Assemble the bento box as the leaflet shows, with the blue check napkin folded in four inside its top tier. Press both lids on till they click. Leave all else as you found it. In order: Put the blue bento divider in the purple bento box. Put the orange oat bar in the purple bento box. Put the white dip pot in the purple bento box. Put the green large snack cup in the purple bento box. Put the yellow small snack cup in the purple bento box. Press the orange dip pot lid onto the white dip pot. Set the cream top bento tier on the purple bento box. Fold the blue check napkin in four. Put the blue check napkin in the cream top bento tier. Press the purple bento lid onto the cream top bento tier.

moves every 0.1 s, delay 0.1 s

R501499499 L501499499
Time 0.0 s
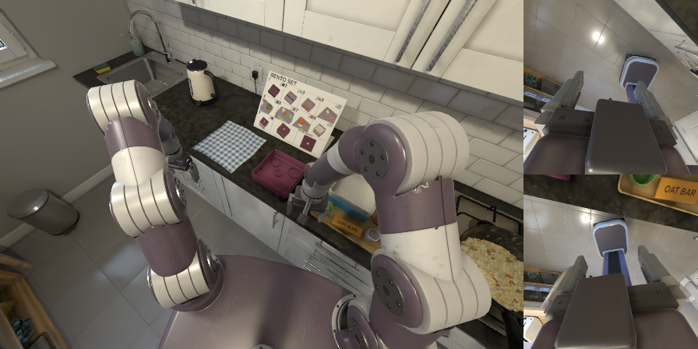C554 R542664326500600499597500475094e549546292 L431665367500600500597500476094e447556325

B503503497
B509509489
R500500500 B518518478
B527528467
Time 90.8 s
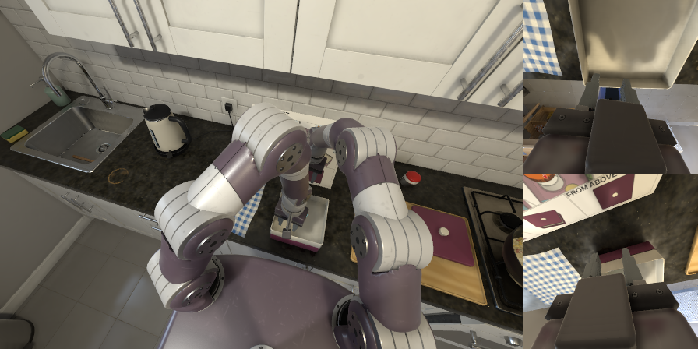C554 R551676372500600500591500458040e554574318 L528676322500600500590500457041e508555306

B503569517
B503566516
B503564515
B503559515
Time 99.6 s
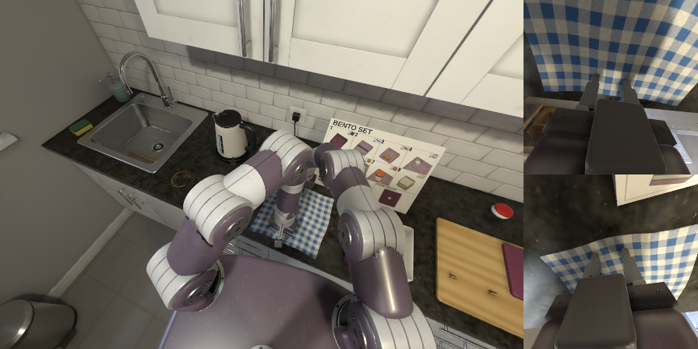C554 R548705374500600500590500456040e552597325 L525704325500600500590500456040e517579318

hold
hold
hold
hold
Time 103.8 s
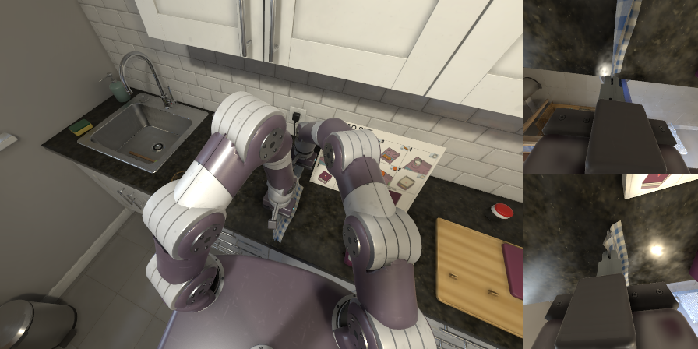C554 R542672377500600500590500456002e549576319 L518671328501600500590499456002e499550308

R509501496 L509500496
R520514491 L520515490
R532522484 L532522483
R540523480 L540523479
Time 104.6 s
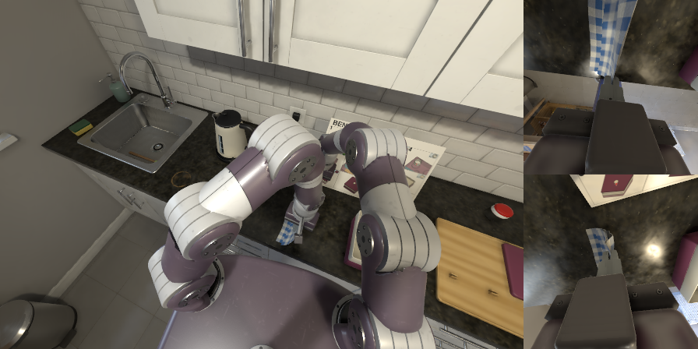C554 R562682367499600500590500456002e560575318 L538680319499600500590501456002e515560304

R533536484 L533537483
R527535486 L527536485
R520530489 L520531488
R512521493 L513522492
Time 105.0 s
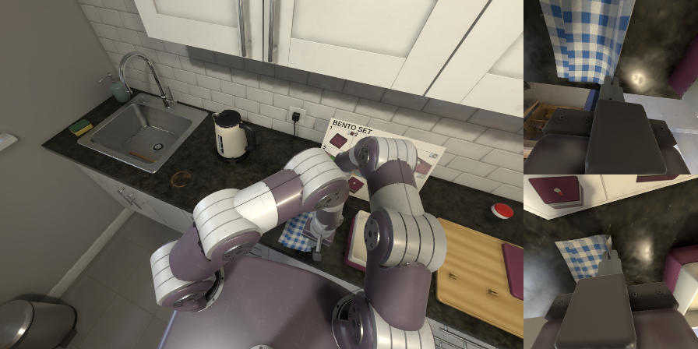C554 R576697360499600499590500455002e570583319 L552696312499600500590501456002e528575300

R505511496 L506511495
L501503498
hold
hold
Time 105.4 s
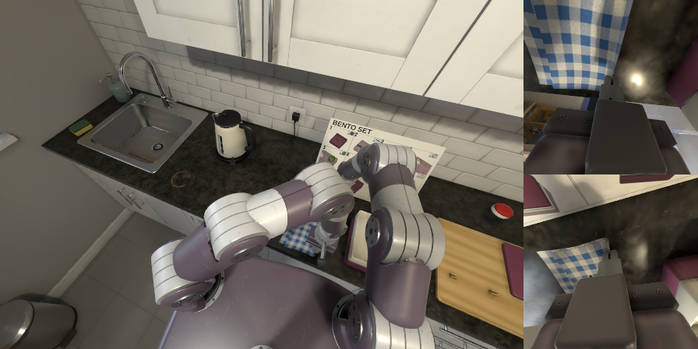C554 R580704358500600500590500456002e572588320 L556702310500600500590500456002e532581299

hold
hold
hold
hold
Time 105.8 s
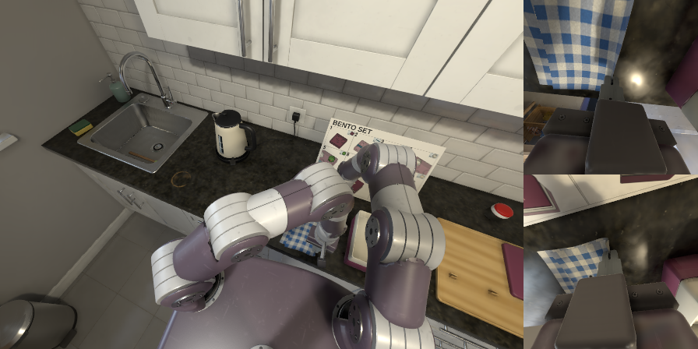C554 R580704358500600500590500456002e572588320 L556702310500600500590500456002e532581299

R501499498500500500534 L501500498500500500534
R503500497 L503500497
R504499497 L504499497
R504496497 L503497497
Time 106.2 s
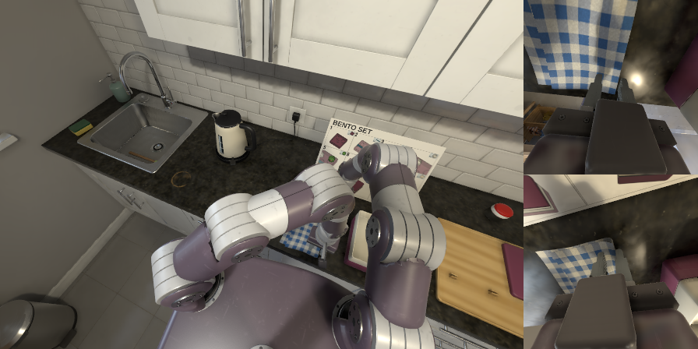C554 R581704358500600500590500456034e573588320 L557702309500600500590500456036e532581299

R502489498 L501490498
R499483498500499500504 L500482499500501500504
R497478497500494499500 L497478501500506500500
R497476496500488499500 L494477503500513500500
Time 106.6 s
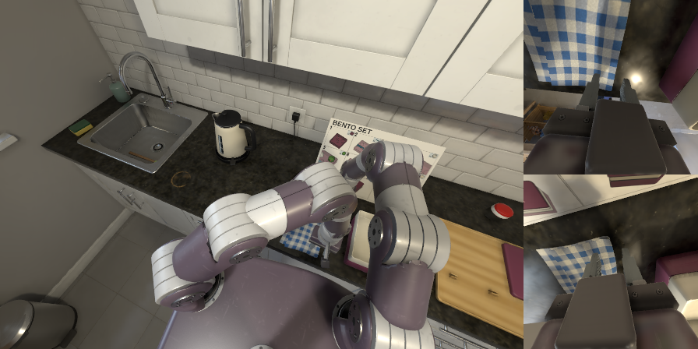C554 R582700357499600500590500456040e573584319 L558698309500600500590500456040e531578298

R497483496500484500500 L489483507500517500500
R498491495500482500500 L485490511500518500500
R498495496500481500500 L481496513500518500500
R497496496500481500500 L479498514500519500500
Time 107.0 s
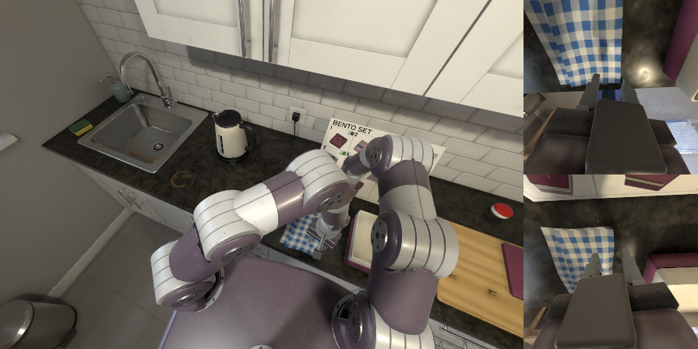C554 R581693356500600500597500477040e573578317 L554691312500600500577500437040e527572300

R497496495500481499500 L479498515500519500500
R497496494500482499500 L479498515501519500500
R496496492500482500500 L481498515501519500500
R496496492500481500500 L483498516500519501500
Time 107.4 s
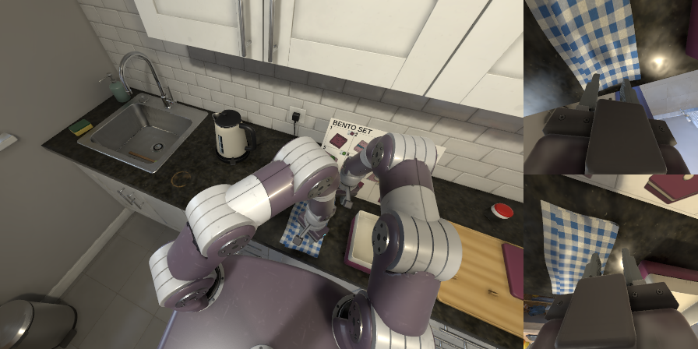C554 R581692353500600500600500505040e572576315 L546691318500600500557500418040e522570305

R495497491500481500500 L486498517500519501500
R494498491500482500500 L488498517500519500500
R494497490500482499500 L492499517501518498500
R493498488500482499500 L495499516501518497500
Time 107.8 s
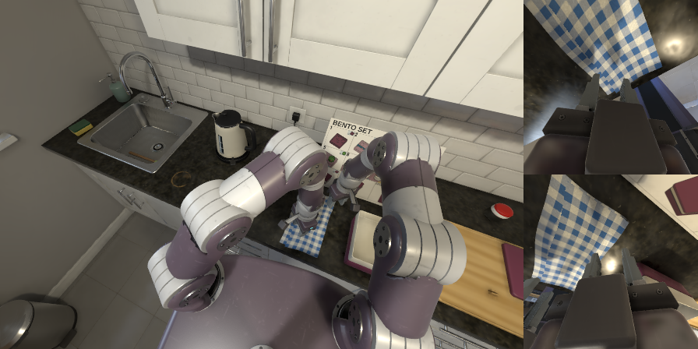C554 R579691350500600501595500532040e571573314 L540690326500600499531499405040e518569310

R492498487500481500500 L497499515500518496500
R492499487499481500500 L500499515500518495500
R492499487499482500500 L502500515500518494500
R492499486500482500500 L503500515499519494500
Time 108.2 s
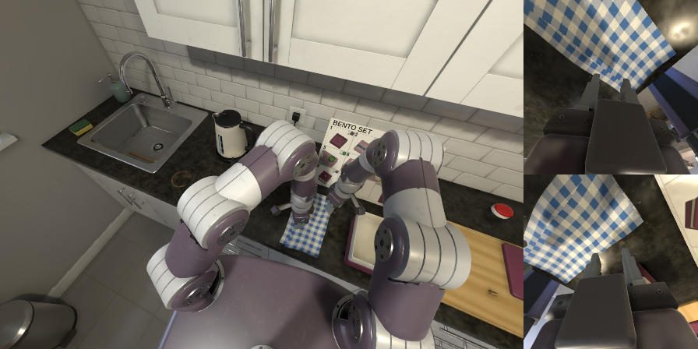C554 R576690345500600500582500558040e570571312 L539690333506600499505498400040e515570315

R491499485500481500500 L504500515499519494500
R490499483500481500500 L505499516500518494500
R490500483500482500500 L506499516500518494500
R490500484500483500500 L507499515500517494500
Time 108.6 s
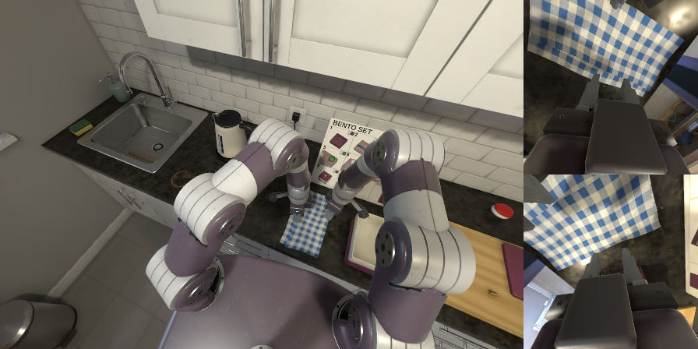C554 R573690339500600500563500578040e568569310 L541690340513599495477498403040e511573319

R492500487500486500500 L506500512500514496500
R494500490500490500500 L504500508500510497500
R497499494
L500499501
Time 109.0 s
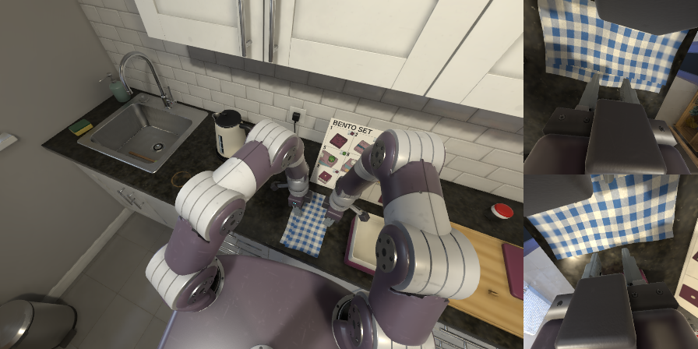C554 R570690334500600501545500589040e566567309 L544690345518598491457499410040e510576323

hold
L499499499
hold
hold
hold
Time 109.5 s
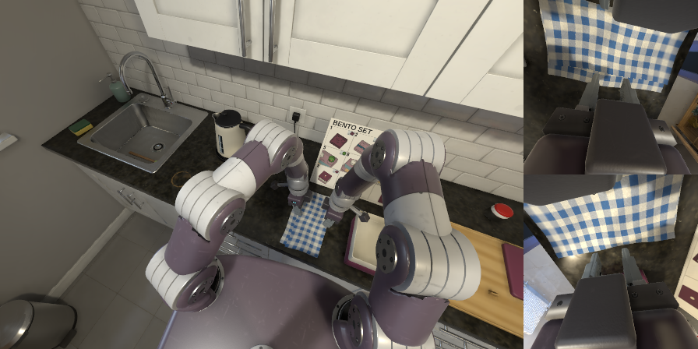C554 R569690333500600500544500590040e566567308 L544690346518598491457500410040e509576323

hold
hold
L499499499
hold
hold
L499499499500501500500
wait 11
R498512500500499499500 L496509499501499500500
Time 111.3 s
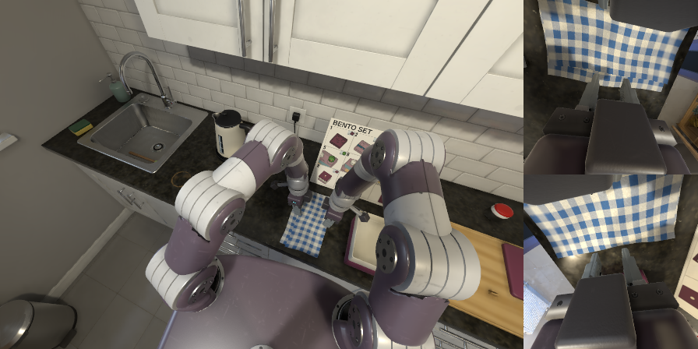C554 R569690333500600500544500590040e566567308 L544690346518598490456500410040e509576323

R498524500499498499500 L492519499
R498530500 L493524500500499499500
R499529500 L495524500
R499521499 L497518499
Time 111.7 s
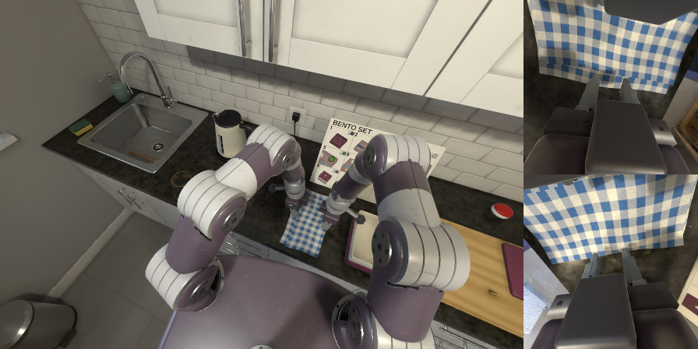C554 R569699334500600499542501591040e566575313 L542697346519598491457500410040e510581325

R500511499 L499511498
R500505499 L500505498
R499504499 L499503499
hold
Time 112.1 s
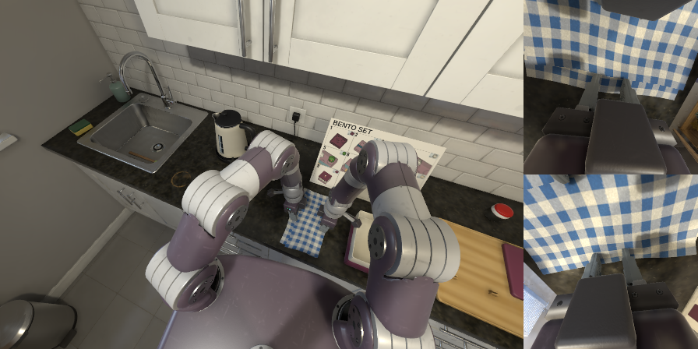C554 R569705333500600499542500591040e566580315 L542703346519598491457500410040e510586326

hold
hold
R500504499500500500490 L499502499500500500490
R500503499500500500490 L499501499500500500490
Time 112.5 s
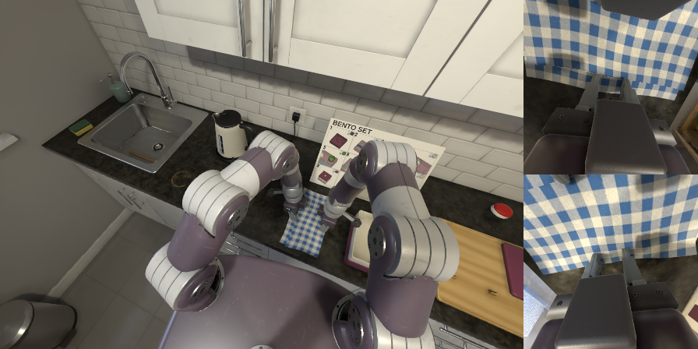C554 R569705334500600499542501591040e566581316 L542703346519598491457500410040e510586327

hold
L500501500
R499503498501500499492 L500501500500500500493
hold
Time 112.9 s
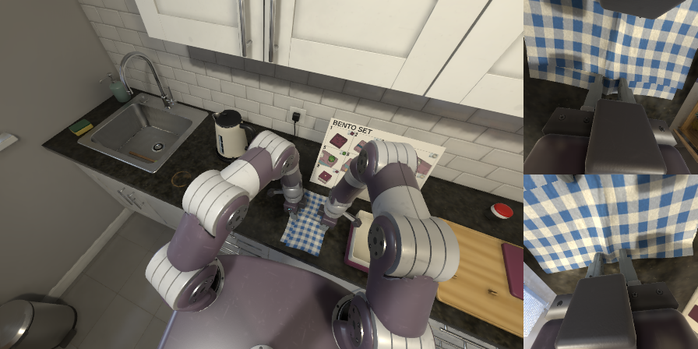C554 R569705334500600499542501591030e567581316 L542703346519598491457500410030e510586327

R500504498500500500492 L499502499500500500491
hold
R500503499500500500492 L499501499500500500494
hold
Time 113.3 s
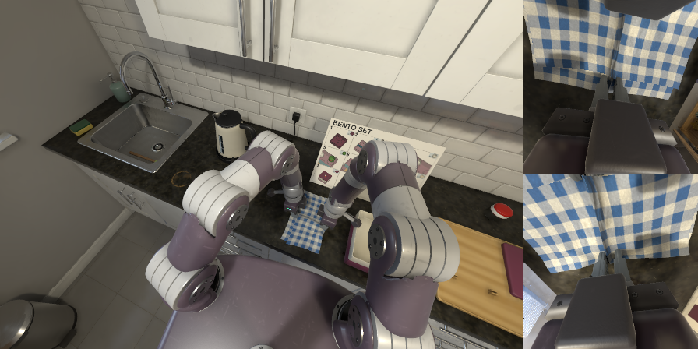C554 R569705334500600500542500591016e567580316 L542703346519598491457500410014e511587327

R500504499 L499502499500500500495
R500504499500500499495
R500503499500500499495 L499501499
R500502498
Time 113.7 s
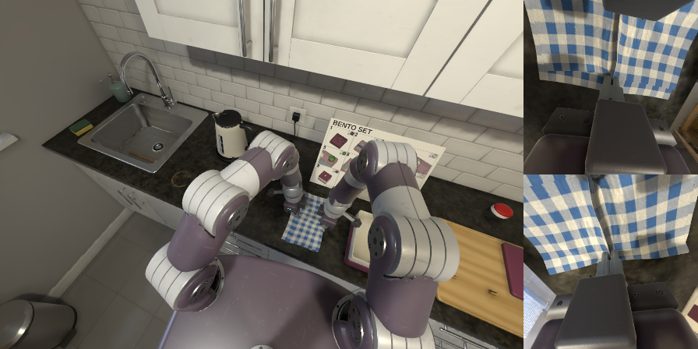C554 R569705334500600500542500591004e567580316 L542703346520598491457501410002e510587327

L499500499
hold
hold
hold
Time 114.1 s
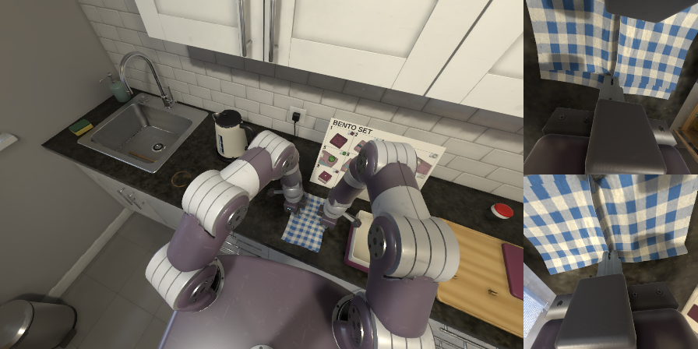C554 R569705334501600500542500591002e566580315 L542703346519598491457500410002e510586326

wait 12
R497490502 L496489502
R494478506 L493477507
R490468511 L489467511
R487464514 L486463515
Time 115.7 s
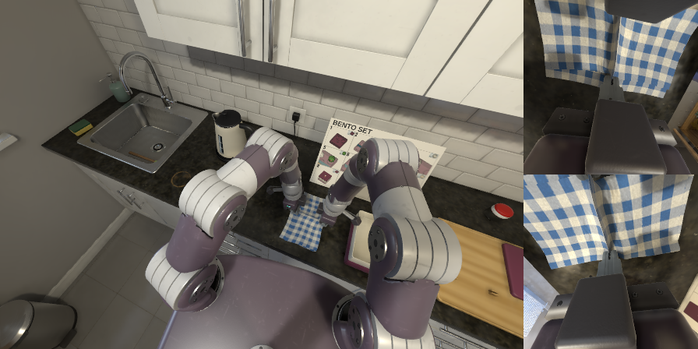C554 R567701335501600500542500591002e565577314 L540699347519598491457500410002e508582326

R483464520500498500500 L482464519500498500500
R480466526499497500500 L478467523500496501500
R476470533499495500500 L474470529500495501500
R473473538500494500500 L471473533500495501500
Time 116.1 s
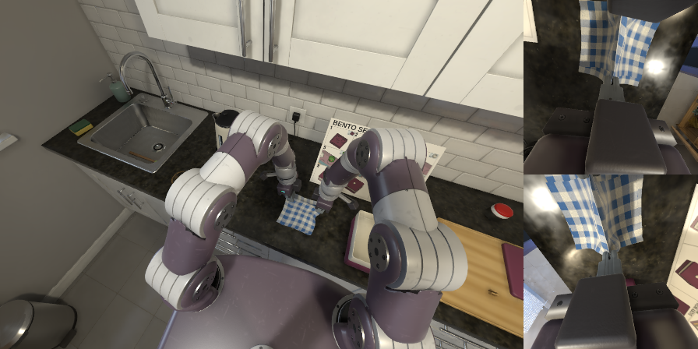C554 R561686344501600500540500592002e560567311 L534684355520598492460501408002e501572327

R472475539500494500500 L469476533500494500500
R471475539500493500500 L469476533500493500500
R472476537500493501500 L471477532500494501500
R474477536500494501500 L472478530501495501500
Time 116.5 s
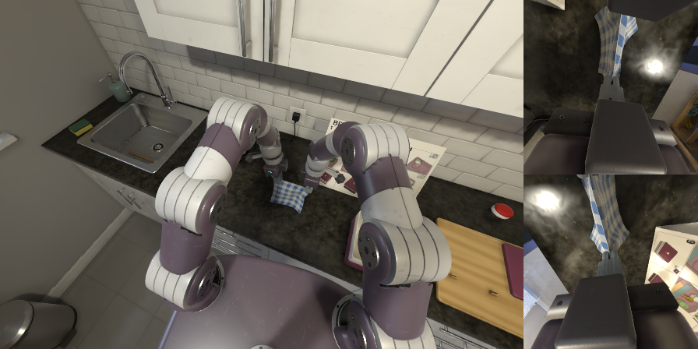C554 R550676360501600500531500595002e553567312 L521673369521598493468500405002e491567330

R480482529500496500500 L478482524501495501500
R486487520500497500500 L484487516
R493493510 L492493507500498501500
hold
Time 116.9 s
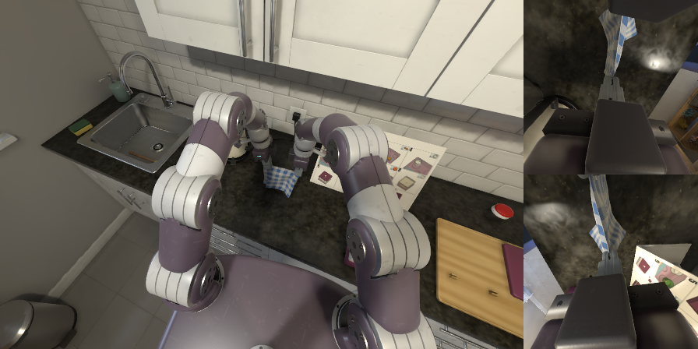C554 R541668373501600499525501597002e549572316 L512665380521598495474500403002e485566332

R501499498
hold
hold
hold
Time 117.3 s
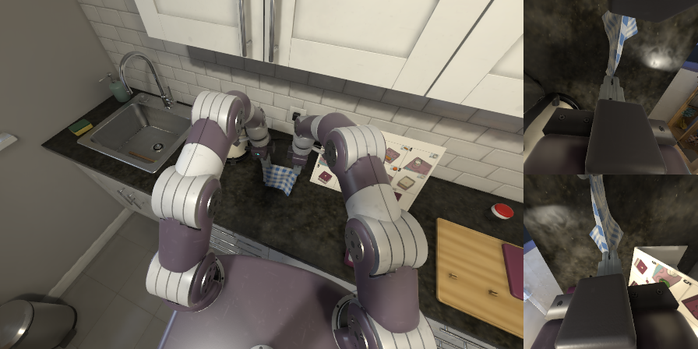C554 R540668374500600499524501597002e548572316 L511665381520598495475500403002e484566332

B500498500
B500492498
B499482495
B498470492
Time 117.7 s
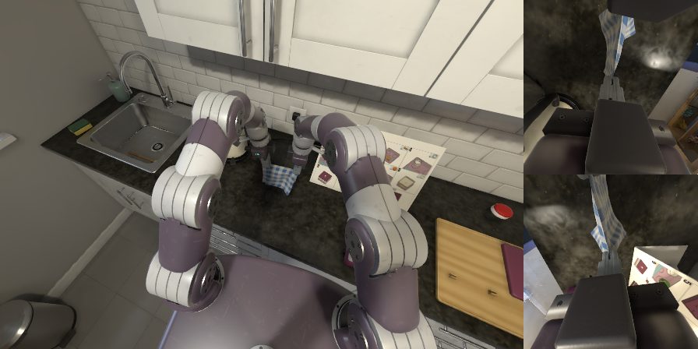C554 R540668374500600499524501597002e550572316 L512665381521598495475500403002e486566332

B497459489
B496451487
B496444485
B496439484
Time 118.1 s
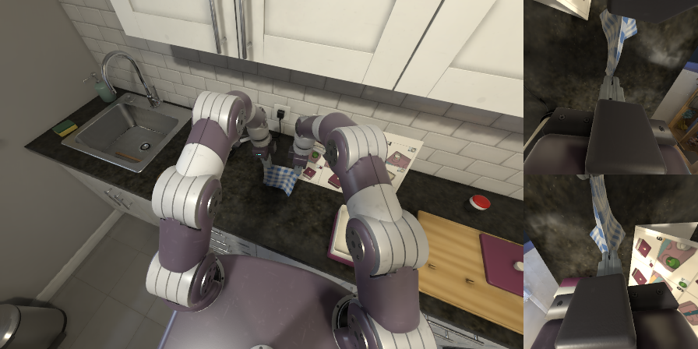C554 R541668374500600499525501597002e550572316 L512665380520598495475500403002e486566332

B495435483
B495433482
B495433482
B495436483
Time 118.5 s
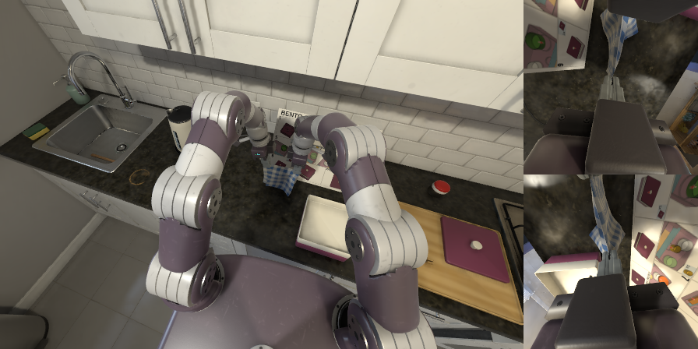C554 R540668374500600499524501597002e549572316 L512665381520598495475500403002e485566332

B495440484
B496446486
B497454488
B498463490
